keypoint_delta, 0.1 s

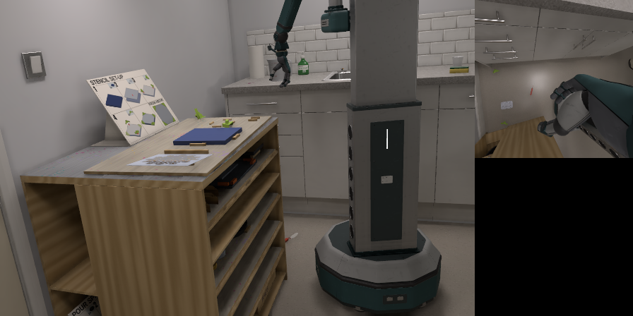R 189 259 2288, -57 80 -20, 75 60 27, 55, tips 15 12 124, 21 82 125, 4 82 125. Base. Camera 1227, -3 28 96, 100 9 0

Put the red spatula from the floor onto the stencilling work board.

R500500500503503502497498499t500500500i500500500m500500500 B528501563
